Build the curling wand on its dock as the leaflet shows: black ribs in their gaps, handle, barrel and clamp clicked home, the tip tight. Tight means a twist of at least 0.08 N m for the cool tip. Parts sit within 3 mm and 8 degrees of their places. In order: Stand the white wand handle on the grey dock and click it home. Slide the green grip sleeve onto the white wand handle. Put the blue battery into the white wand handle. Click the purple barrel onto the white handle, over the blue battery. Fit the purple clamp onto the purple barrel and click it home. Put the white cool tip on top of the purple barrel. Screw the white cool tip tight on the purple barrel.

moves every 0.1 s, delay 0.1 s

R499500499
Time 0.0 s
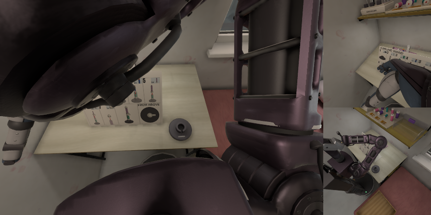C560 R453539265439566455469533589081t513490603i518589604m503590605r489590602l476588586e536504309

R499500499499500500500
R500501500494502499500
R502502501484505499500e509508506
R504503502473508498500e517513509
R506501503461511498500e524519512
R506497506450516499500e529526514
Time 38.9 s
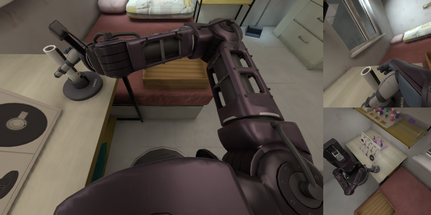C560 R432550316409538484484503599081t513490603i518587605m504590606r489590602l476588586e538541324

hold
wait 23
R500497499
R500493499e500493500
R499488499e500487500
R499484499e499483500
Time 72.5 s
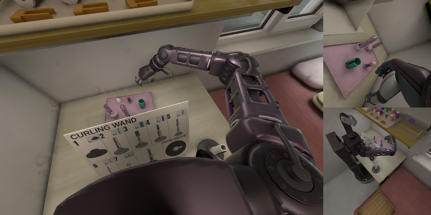C560 R480612354487595529408500461055t513506604i518572605m503573606r490573602l477575592e562562319

hold
hold
R498501496500498500500
R496504492500496500500
R492509484500493500500
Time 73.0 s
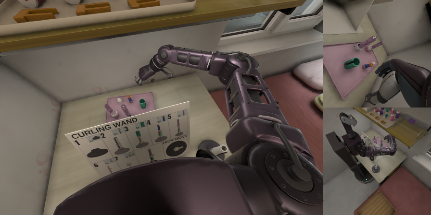C560 R479613354487595529409500460055t513506604i518572605m503573606r490573602l477575592e561563319

R490513477499490500500
R487517470499487499500
R487520468500485499500
R488519470500486499500
R491516475500489500500
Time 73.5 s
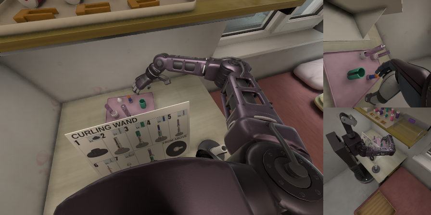C560 R474619343483595526417500445055t513506604i518572605m503573606r490573602l477575592e559567319

R494509484500494500500
R496505490500497500500
R498502496
hold
hold
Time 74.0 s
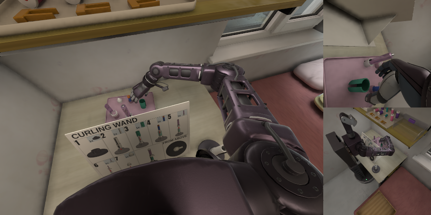C560 R472624336480595524423500436055t513506604i518572605m503573606r490573602l477575592e557570319

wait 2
R499503499t500503500i500498500m500499499r500496500l500496500
R499506499t500509500i500495500m500498499
R499513499t500503500i500498500m500499500e498504499
R500519499t500510499i500495500m500497500
R500522499t500502500i500498500m500499500
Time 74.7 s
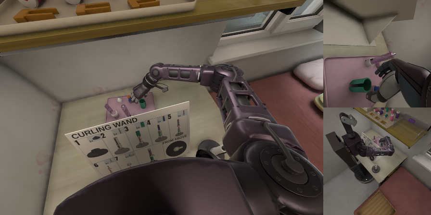C560 R472628336480595524423500436047t513511605i518569605m503572605r490569602l477571592e556572318

R499521499t500498500i500499500m500497500
R499515499i500501500
R499508499
R499503499i500501500
R499501499
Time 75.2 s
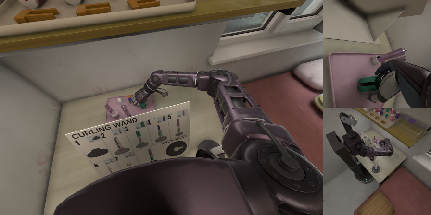C560 R472636336480595523423500436045t513510604i518568605m503569605r490569602l477571592e555576317

hold
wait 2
Rt500505500i500495500m500495500r500495500l500495500
hold
Rt500505500i500495500m500495500r500495500
Rt500504500i500495500m500495500r500495500l500495500
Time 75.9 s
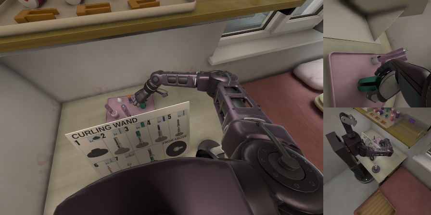C560 R472636336480595524423500436040t513513605i518565605m503565605r490566602l477567592e555576317

Rt500504500i500495500m500495500r500494500l500495500
Rt500504500i500495500m500495500r500494500l500495500
Rt500499500i500499500m500495500r500494500l500495500
Rt500504500i500498500m500499500l500495500
Rt501510498i500496499m500499499
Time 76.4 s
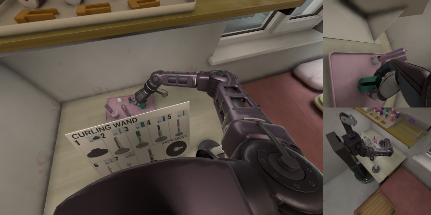C560 R472636336480595524423500436033t513515605i518560605m503559606r490557602l477560592e555576317

Rt501517496i500493498m500498498
R500497499
R499491499t501515497i499490498m501494499r500498500l500498500
R501481501t501513497i499489498
R503471503l500499500
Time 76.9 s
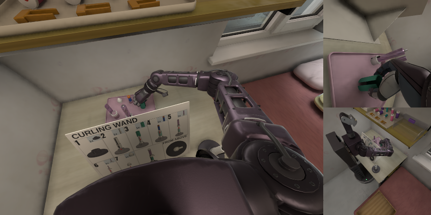C560 R472634336480595524423500436030t513518604i518561605m503561605r490555602l477556592e555575318

R509463508500502500500t501514497e512478504
R516457515500505500500e517474503
R523455522500507500500e522473500
R527455527499508500500
R527461526498508500500
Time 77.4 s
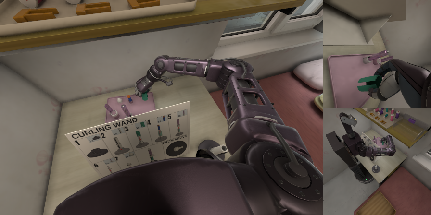C560 R478617342481595525420500441030t513518604i518560605m504560606r490554602l477555592e562565319

R523468522498507501500
R516478515499505501500
R509487508500503500500
R504494503
R501498500500501500500
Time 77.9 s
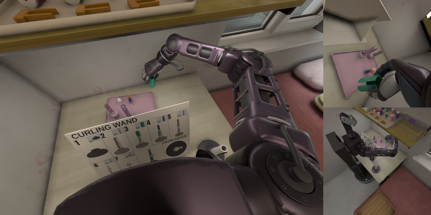C560 R488603352483595525414498449030t513518604i518560605m504560606r490554602l477555592e568559317

hold
R499500499
hold
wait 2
B499500498
B497500490
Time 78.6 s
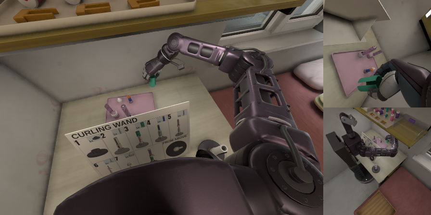C560 R488602352483595525414497450030t513518604i518560605m504560606r490554602l477555592e568559317

B494500478
B490500465
B487500453
B484501443
B482501434
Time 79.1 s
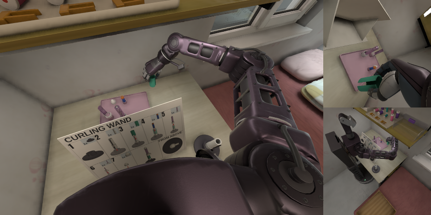C560 R489602352483595525414497450030t513518604i518560605m504560606r490554602l477555592e569559317

B480501429
B478501423
B477501420
B476502416
B477502418
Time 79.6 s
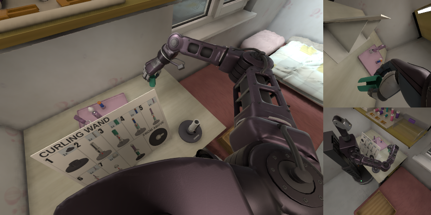C560 R488602352483595525414497450030t513518604i518560605m504560606r490554602l477555592e571559314

B478501420
B479501424
B480501430
B483501439
B486500448
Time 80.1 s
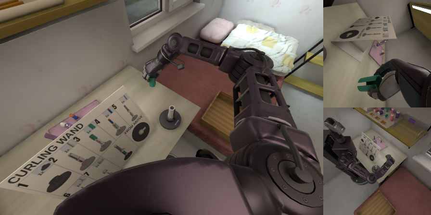C560 R488602352483595525414497450030t513518604i518560605m504560606r490554602l477555592e570559315

B489500459
B491500470
B495500483
hold
hold
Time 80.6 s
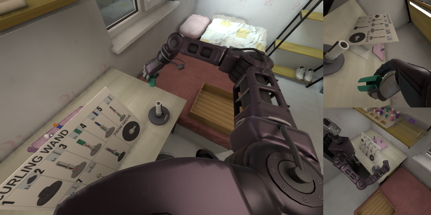C560 R488602352483595525414497450030t513518604i518560605m504560606r490554602l477555592e568559318

hold
hold
hold
R501497493
R503495486
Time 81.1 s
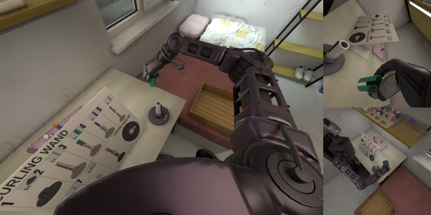C560 R488602352483595525414497450030t513518604i518560605m504560606r490554602l477555592e569559317

R506491472i500491498m500494498
R509489460501501500500
R512490449501502500500
R514492446500503500500e533491481
R513496450500503500500e526491483
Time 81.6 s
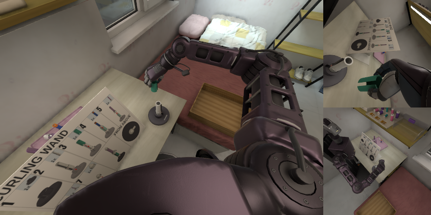C560 R492599338483595526413498451030t513518604i518560605m503560605r490554602l477555592e578557313

R510499460
R505501475
R502501487
hold
R500501498
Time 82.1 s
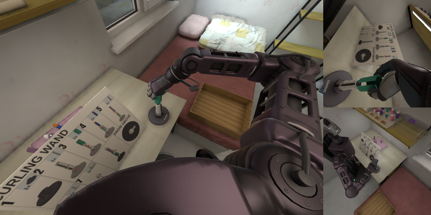C560 R497598321484595527412498453030t513518604i518560605m503560605r490554602l477555592e587554307

hold
hold
hold
R498501499500501499500
R498502499499502499500
